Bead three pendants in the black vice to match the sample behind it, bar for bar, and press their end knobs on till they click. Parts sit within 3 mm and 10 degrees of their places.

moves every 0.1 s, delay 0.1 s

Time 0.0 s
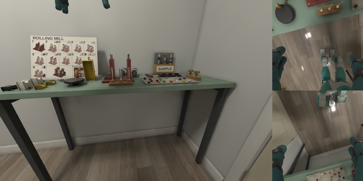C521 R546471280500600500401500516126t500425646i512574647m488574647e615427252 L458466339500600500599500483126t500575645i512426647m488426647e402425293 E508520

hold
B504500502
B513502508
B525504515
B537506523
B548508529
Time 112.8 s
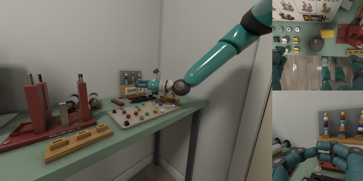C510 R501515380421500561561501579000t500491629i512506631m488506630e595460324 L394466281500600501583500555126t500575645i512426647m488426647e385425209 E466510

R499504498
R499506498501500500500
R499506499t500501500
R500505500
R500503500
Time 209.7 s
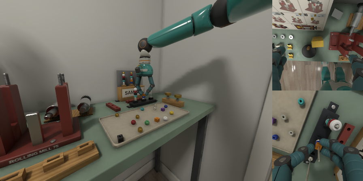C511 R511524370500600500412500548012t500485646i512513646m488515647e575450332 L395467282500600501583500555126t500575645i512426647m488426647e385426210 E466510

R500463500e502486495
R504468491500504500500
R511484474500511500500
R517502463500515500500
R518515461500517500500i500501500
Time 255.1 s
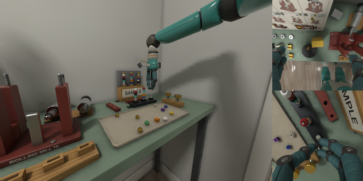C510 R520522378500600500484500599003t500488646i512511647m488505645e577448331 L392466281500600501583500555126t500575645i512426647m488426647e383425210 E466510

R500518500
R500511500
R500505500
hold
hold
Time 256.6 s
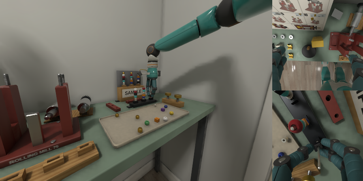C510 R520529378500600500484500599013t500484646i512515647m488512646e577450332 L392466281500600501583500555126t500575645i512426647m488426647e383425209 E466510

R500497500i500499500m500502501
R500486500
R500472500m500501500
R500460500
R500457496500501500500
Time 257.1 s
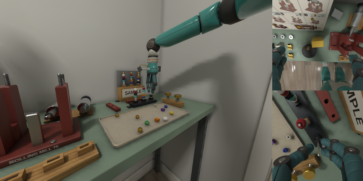C510 R520516378499600500484499599013t500484646i512514647m488514647e578447330 L392466281500600501583500555126t500575645i512426647m488426647e383425209 E466510

R501472479500508500500e513489490
R502491460500515500500e521493487
R503502451499518500500e524497486
R503506451499519500500
R503510452499519500500
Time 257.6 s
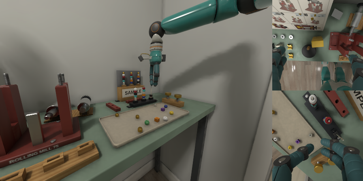C511 R524513358499600501510499599013t500484646i512514647m488514647e591445323 L395467282500600501584500555126t500575645i512426647m488426647e385426210 E466510

R503512452499519500500
R503514453499519500500
R503517453500519500500
R503522456499519500500
R502526460499519500500
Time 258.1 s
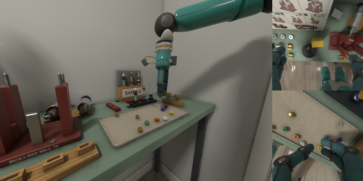C511 R525522332499600501544500590013t500484646i512514647m488514647e598448319 L395467282500600501583500555126t500575645i512426647m488426647e385426210 E466510

R501527470499517500500
R501526480499513500500
R501517490500508500500
R500506497500503500500
hold
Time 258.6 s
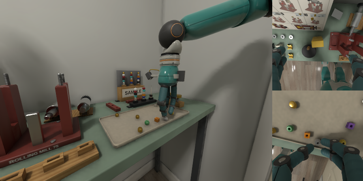C511 R526533323500600500561500579013t500484646i512514647m488514647e597449320 L395467282500600501583500555126t500575645i512426647m488426647e385426210 E466510

hold
R500504501
R499508501
R499510500
R500510500
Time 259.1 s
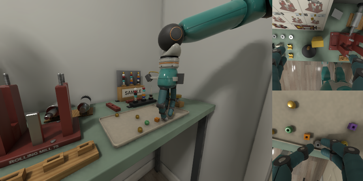C511 R525535323500600500561500579013t500484646i512514647m488514647e596450321 L395467282500600501583500555126t500575645i512426647m488426647e385426210 E466510

R500508500
R500505500
R500503500
R500502500
Rt500501500m500501500
hold
Rt500505500i500495500m500496500
Ri500494500m500495500
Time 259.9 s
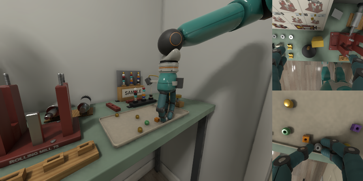C511 R525538323500600500561500579013t500484646i512514647m488514647e595450322 L395467282500600501583500555126t500575645i512426647m488426647e385426210 E466510

Rt500506500m500495500
Rt500506500i500494500m500495500
Rt500501500i500494500m500499500
Rt500504498i500497498m500497498
Rt500505497i500497498m500496498
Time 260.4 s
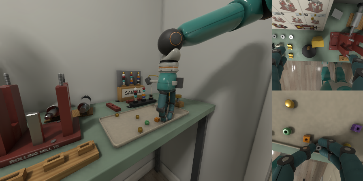C511 R525537323499600500561500579005t500487646i512508647m488511647e595450322 L395467282500600501584500555126t500575645i512426647m488426647e385426210 E466510

Rt500507497i500497498m500494498
Rm500495499
hold
hold
R501499500
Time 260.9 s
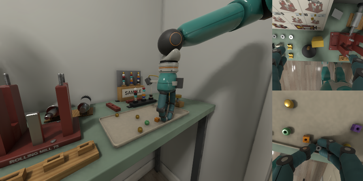C511 R525538323499600500561500579003t500488645i512508647m488510647e595450322 L395467282500600501583500555126t500575645i512426647m488426647e385426210 E466510

R501495501500499499500
R500485504500494500500
R499475510500490500500
R499468520500486500500
R498467530500483500500
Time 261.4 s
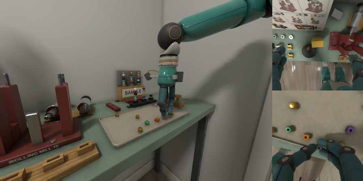C511 R525530326500600500552500585003t500489645i512507646m488510647e597449320 L395467282500600501583500555126t500575645i512426647m488426647e385426210 E466510

R498471537500482500500
R498476541500482500500e492493503
R498480543500482500500
R498483545500482500500
R499488546500482500500
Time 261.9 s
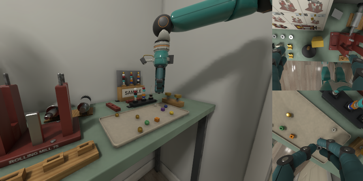C511 R524514350500600499518501598003t500489645i512507646m488510647e594446322 L394467282500600501583500555126t500575645i512426647m488426647e385426210 E466510

R499490546501482500500
R498493547501482500500
R498495546501483500500
R498499541501485499500t500504499i500499500m500493497e477498511
R499501533501487500500
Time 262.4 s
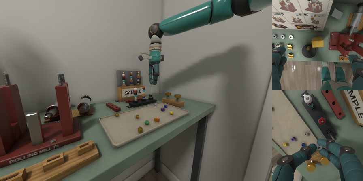C511 R524511373500600499489501599002t500490645i512507646m488510647e582445328 L394467282500600501583500555126t500575645i512426647m488426647e385426210 E466510

R499500519501492500500
R500500506
hold
hold
R498504496
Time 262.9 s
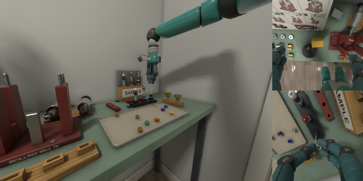C511 R523511379500600500480500598002t500489646i512507647m488510647e579446329 L395467282500600501584500555126t500575645i512426647m488426647e385426210 E466510

R497507493
R498509494
R499510498
R500517500
R501523500
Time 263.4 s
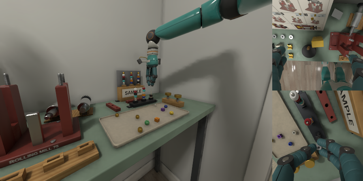C511 R522517377500600500480500598002t500489646i512507647m488510647e580447330 L395467282500600501583500555126t500575645i512426647m488426647e385426210 E466510

R500525500
R500522500
R500515500
R500509500
hold
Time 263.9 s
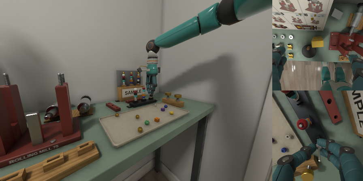C511 R522527377500600500480500598002t500489646i512507647m488510647e579450331 L395467282500600501583500555126t500575645i512426647m488426647e385426210 E466510

hold
hold
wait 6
Rm500495498
Rt500502499m500498499
Rt500499500i500501500m500501500
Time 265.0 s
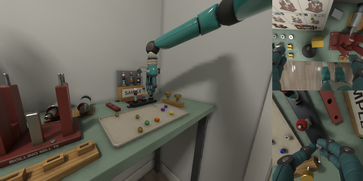C511 R522527377500600500480500598002t500489646i512507646m488510647e579450331 L395467282500600501583500555126t500575645i512426647m488426647e385426210 E466510

Rt500498500i500502500m500502500
Rt500497500i500504500m500503500
Rt500496500i500505500m500504500
Rt500496500i500508501m500504500
Rt500498500i500508501m500504500
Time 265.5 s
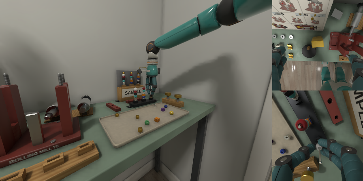C511 R522527377500600500480500598011t500485646i512511646m488514647e579450331 L395467282500600501584500555126t500575645i512426647m488426647e385426210 E466510

Ri500505501m500501500
Ri500501500
Rm500499500
R500492500
R500481500
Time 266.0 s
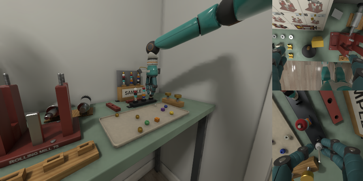C511 R522526377500600500480500598014t500484646i512515647m488515647e579450331 L395467282500600501583500555126t500575645i512426647m488426647e385426210 E466510

R500470500e501488496
R500462500
R507470487500496500500
R517488470500490500500
R522505462500487500500
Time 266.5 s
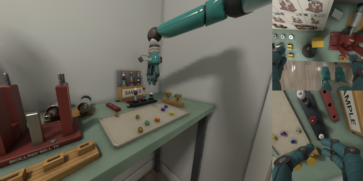C511 R526512371500600501473499596014t500484646i512515647m488515647e586446326 L395467282500600501584500555126t500575645i512426647m488426647e385426210 E466510

R523515461499486500500
R519526465499485500500
R516534471500486500500
R512536480500488500500
R507534488499489500500
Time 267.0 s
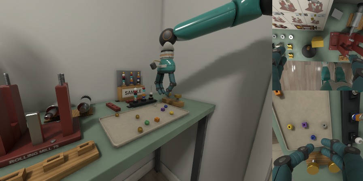C511 R536528354500600500447499585014t500484646i512515647m488515647e600450318 L395467282500600501583500555126t500575645i512426647m488426647e385426210 E466510

R503522495499493500500
R500509499
R500501500
hold
hold
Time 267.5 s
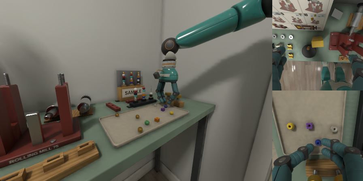C511 R536532353500600500444500583014t500484646i512515647m488515647e600451319 L395467282500600501583500555126t500575645i512426647m488426647e385426210 E466510

R500500500
R500502500
R500506500
R500509500501499499500
R500511500
R501510500500500500500
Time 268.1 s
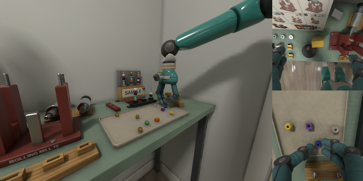C511 R536536353501600501443500582014t500484646i512515647m488515647e599451319 L395467282500600501583500555126t500575645i512426647m488426647e385426210 E466510

R501507500
R500504500
hold
R500502500
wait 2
Rt500506500i500494500m500494500
hold
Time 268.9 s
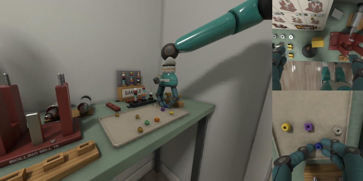C511 R536537353500600500443500582013t500485646i512514647m488514647e598452320 L395467282500600501584500555126t500575645i512426647m488426647e385426210 E466510

hold
Rt500506500i500494500m500494500
Rt500503499i500498499m500498499
Rt500506497i500496498m500496498
hold
Rt500507497i500495498m500495498
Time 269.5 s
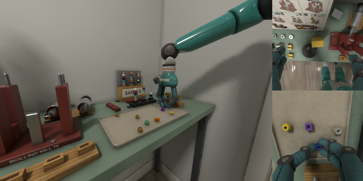C511 R536537353500600500443500582004t500489646i512510647m488509647e598452320 L395467282500600501583500555126t500575645i512426647m488426647e385427210 E466510

Rt500506498
hold
hold
R500499500
R500495501
R499485502
